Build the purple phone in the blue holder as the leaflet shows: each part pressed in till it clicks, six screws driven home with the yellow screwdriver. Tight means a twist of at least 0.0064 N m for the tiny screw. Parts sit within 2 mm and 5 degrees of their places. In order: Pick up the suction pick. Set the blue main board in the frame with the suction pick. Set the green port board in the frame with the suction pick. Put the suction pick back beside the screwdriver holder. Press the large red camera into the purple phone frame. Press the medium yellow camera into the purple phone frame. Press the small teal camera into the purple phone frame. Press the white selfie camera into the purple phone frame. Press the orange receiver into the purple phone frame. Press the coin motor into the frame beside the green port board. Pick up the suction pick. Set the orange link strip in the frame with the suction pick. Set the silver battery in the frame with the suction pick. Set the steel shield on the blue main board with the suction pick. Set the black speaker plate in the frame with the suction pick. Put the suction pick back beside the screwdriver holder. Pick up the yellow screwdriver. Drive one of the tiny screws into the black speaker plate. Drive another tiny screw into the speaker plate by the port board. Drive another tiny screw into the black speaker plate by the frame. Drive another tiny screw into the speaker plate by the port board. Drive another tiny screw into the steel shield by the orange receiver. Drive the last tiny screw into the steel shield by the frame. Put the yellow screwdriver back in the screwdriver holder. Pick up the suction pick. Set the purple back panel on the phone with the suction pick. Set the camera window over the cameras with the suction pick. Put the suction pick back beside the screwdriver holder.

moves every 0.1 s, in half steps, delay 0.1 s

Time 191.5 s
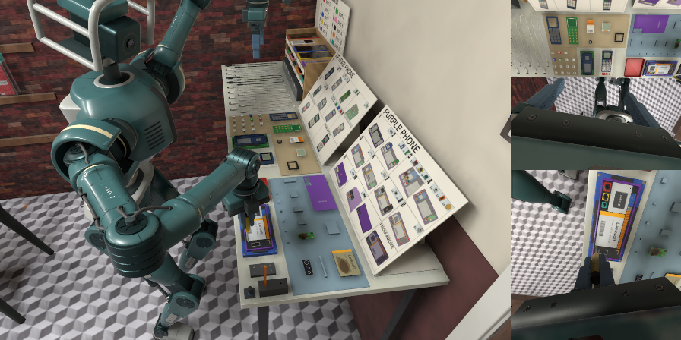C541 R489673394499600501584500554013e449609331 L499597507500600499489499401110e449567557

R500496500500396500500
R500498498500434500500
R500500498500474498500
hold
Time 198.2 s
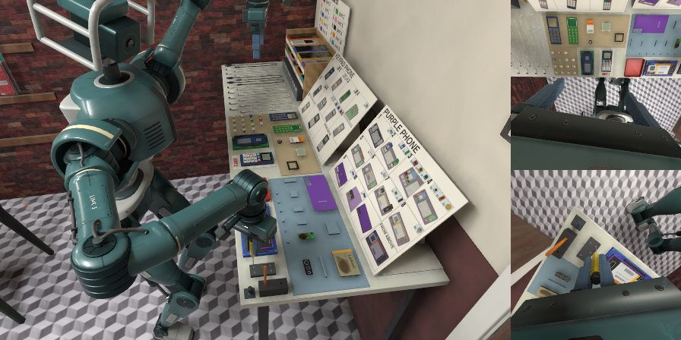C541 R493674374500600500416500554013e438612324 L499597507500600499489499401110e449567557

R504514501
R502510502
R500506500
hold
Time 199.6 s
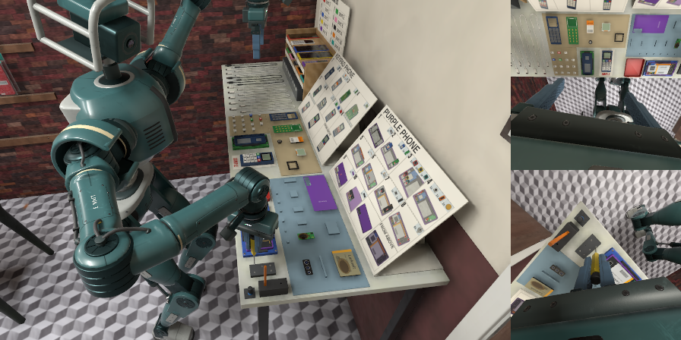C541 R494672375500600500406500533013e439612325 L499597506500600499489499401110e449567557

R510488527500388500500
R514490538500386500500
R517494544500386500500
R518498548500388500500
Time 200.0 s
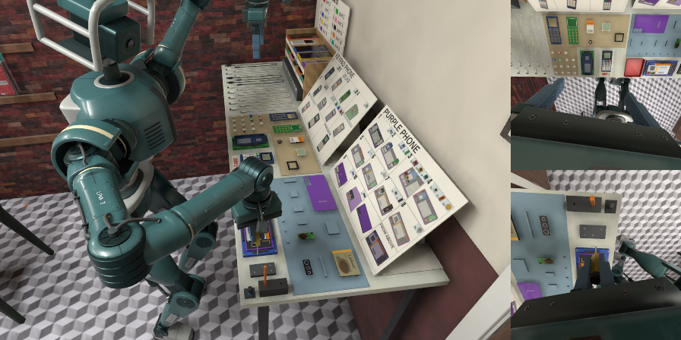C541 R496670382500600500411500454013e443610327 L499597507500600499489499401110e449567557

R518500548500386500500e536496525
R515504542500388500500e532496523
R514504534500386500500e528498522
R510504527502388500500
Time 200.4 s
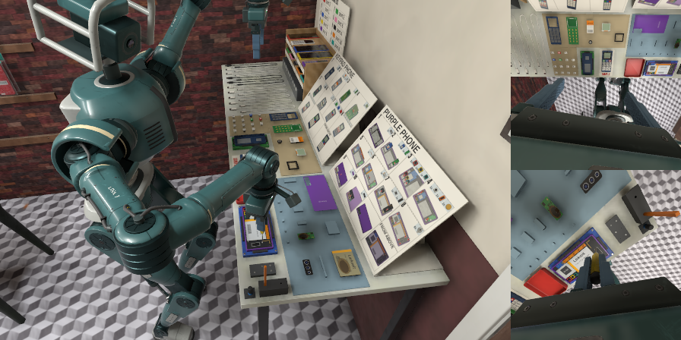C541 R500670392500600500485500401013e453610334 L499597507500600499489499401110e449567557

R507506521502388500500
R504506514500396500500
R501506508500412498500
R500502502500448498500
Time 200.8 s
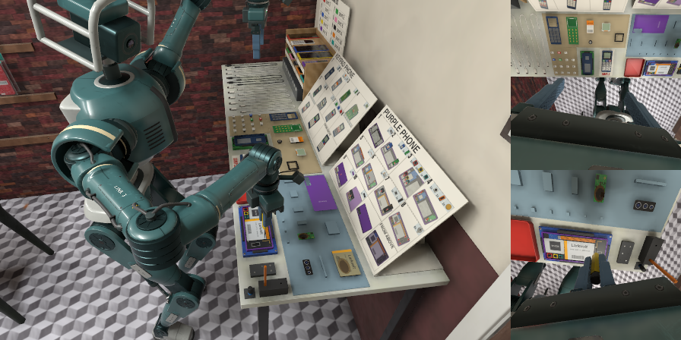C541 R501671395500600501556501417013e455612336 L499597507500600499489499401110e449567557

hold
R500500500
R500500500500500502500
hold
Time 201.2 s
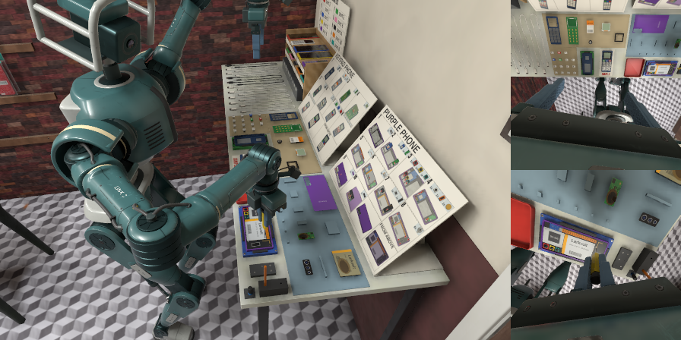C541 R501672395500600501563500422013e455612336 L499597507500600499489499401110e449567557

R500500500500500500500
hold
hold
R500504498
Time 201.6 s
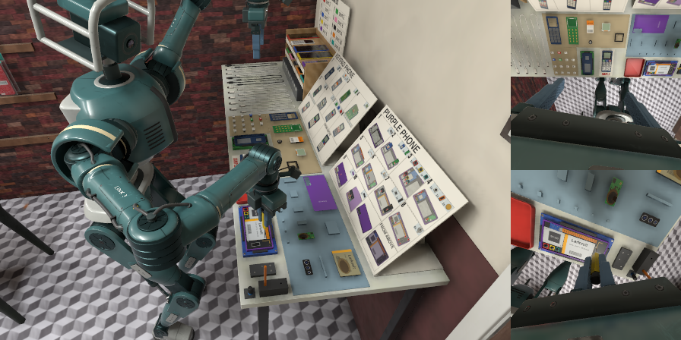C541 R501672395500600501563501422013e455612336 L499597507500600499489499401110e449567557

R500506498
R498508500
R500506500
R500508500
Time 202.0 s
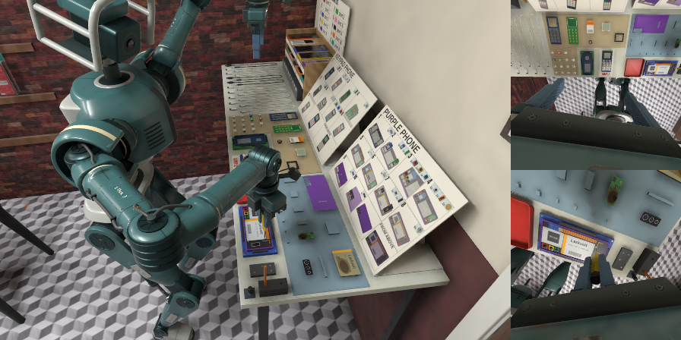C541 R501673395500600501563501422013e455612336 L499597507500600499489499401110e449567557

R500508500
hold
hold
hold
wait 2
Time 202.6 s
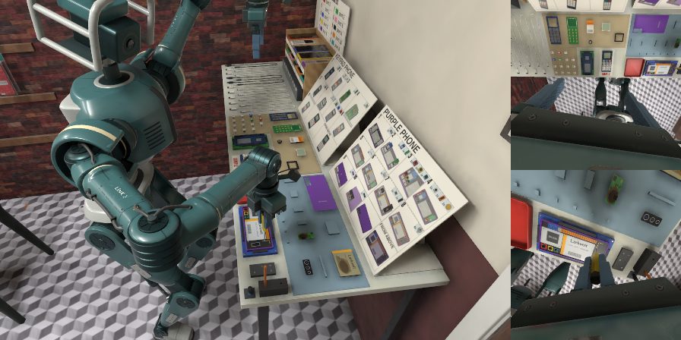C541 R501673395500600501563501422013e455613336 L499597507500600499489499401110e449567557

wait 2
R500506500
R500508500500508500500
R500508500500548500500e500496500
R502508498500590500500e500496500
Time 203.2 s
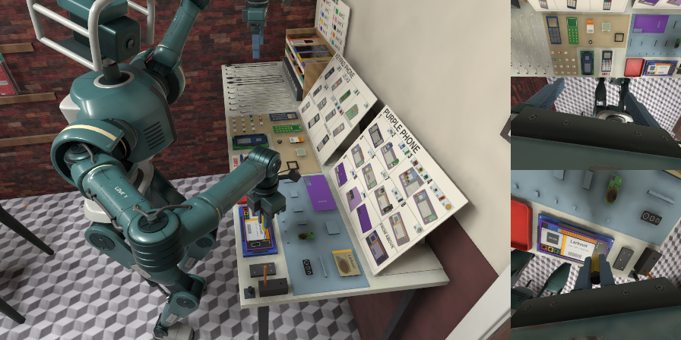C541 R501673395500600500552500414013e455612336 L499597507500600499489499401110e449567557

R502508498500612500500e500500500
R500508498500620500500
R500508498500620500500
R500508498500620500500e500500500
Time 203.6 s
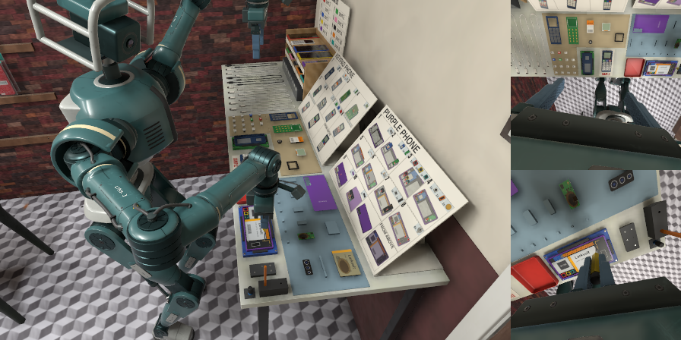C541 R501674395500600500470500404013e455612336 L499597507500600499489499401110e449567557

R500508498500618502500e500498500
R500508498500618502500e500498500
R498508498500618500500e498498498
R498508498500618500500e498498498
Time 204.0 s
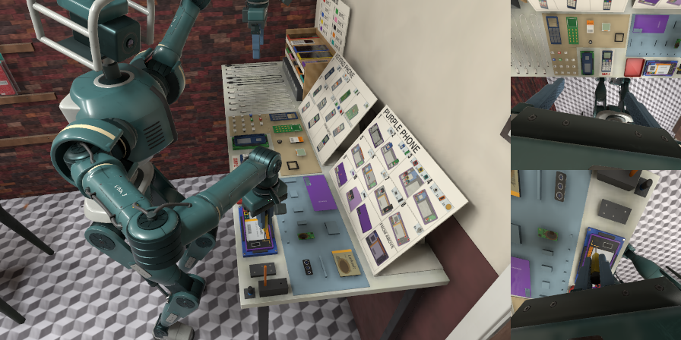C541 R501674395500600500413500451013e455611336 L499597507500600499489499401110e449567557

R498508500500620500500
R500508500500620502500
R500508500500618502500
R498508500500620500500e500498500
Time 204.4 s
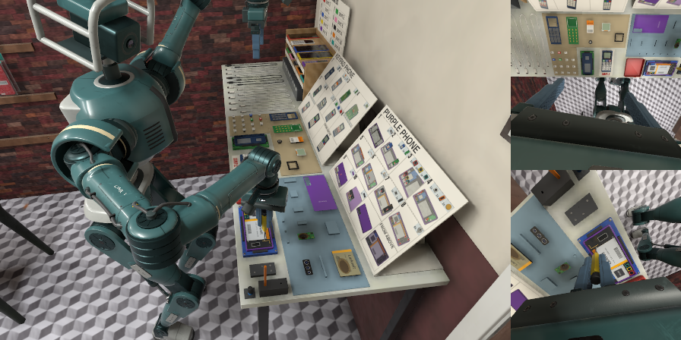C541 R501674394500600500406500535013e455611336 L499597507500600499489499401110e449567557

R498508500500618500500e498494498
R500508500500620500500e500498500
R500508500500618502500e500498500
R500508502500618500500e502500502
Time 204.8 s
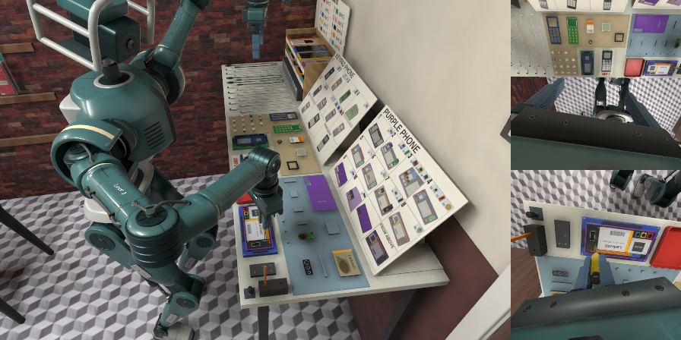C541 R501674395500600500465500594013e455610336 L499597507500600499489499401110e449567557

R500508502500620500500e500498500
R500508500500618500500e500498500
R500508500500618500500
R502508500500618500500
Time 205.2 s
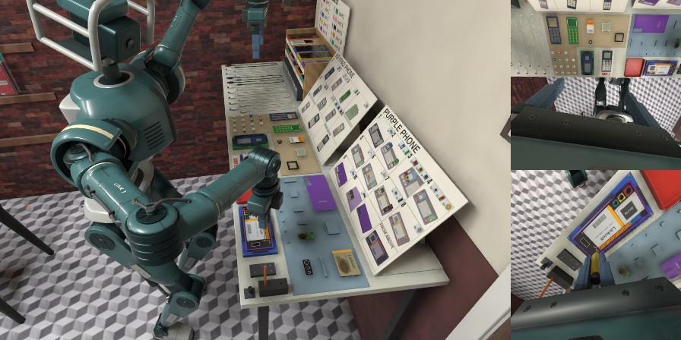C541 R501674395500600500548500588013e455609336 L499597507500600499489499401110e449567557

R502508500500620500500
R502508500500618500500e503496504
R502508500500620500500e500492502
R502508500500612500500
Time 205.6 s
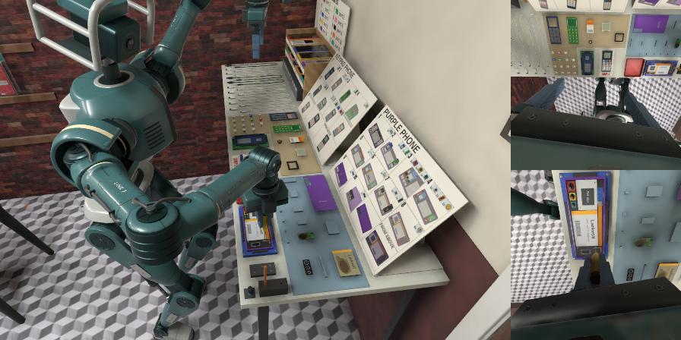C541 R501674395500600501600500508013e455608336 L499597507500600499489499401110e449567557

R502502500500570500500
R500496500500520500500
R500494500500458500500
R500494500500410500500
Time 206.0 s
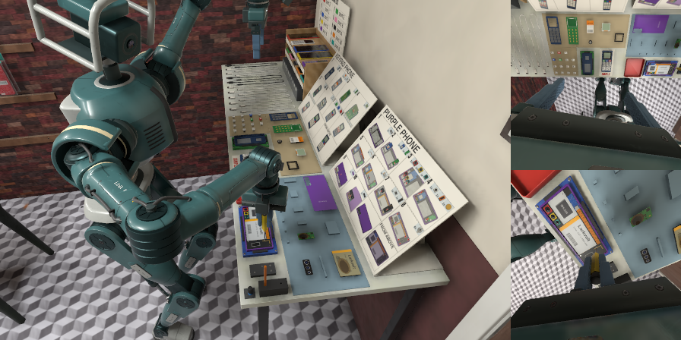C541 R501673395499600501599501483013e455608336 L499597506500600499489499401110e449567557

R500498500500390500500
R500500500500386500500e497500496
R498500500500384500500
R498500500500382500500
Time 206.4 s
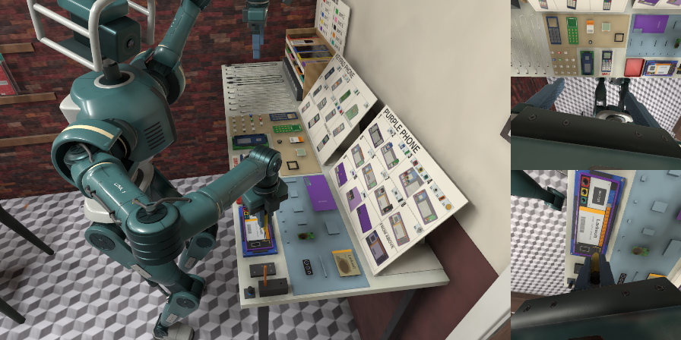C541 R501673395499600500581500559013e455609336 L499597506500600499489499401110e449567557

R500500500500382500500
R500500498502384500500e498500498
R500500498502384500500
R500500500500386498500
